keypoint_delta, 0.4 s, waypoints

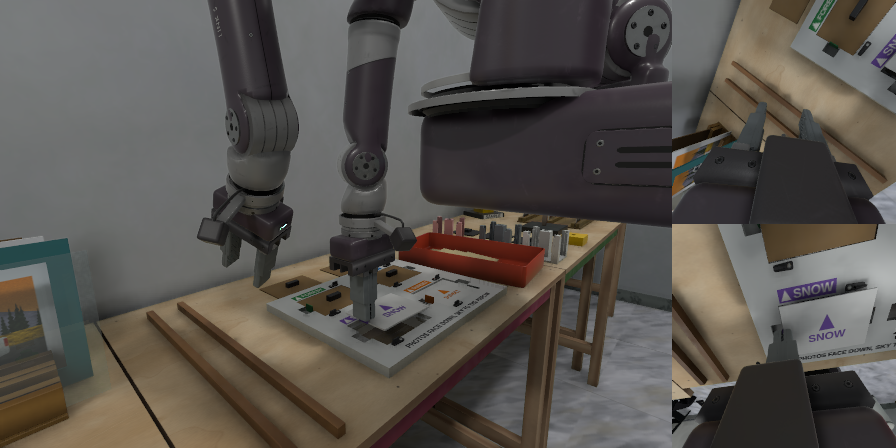R 37 244 513, 0 100 0, 73 -1 69, 1. L -136 162 497, -26 86 44, 83 43 -35, 48. Base. Camera 300, -1 20 98, 100 3 0

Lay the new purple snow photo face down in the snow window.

R502505498502500503495500497 L496505502486504489488500489 B500500500
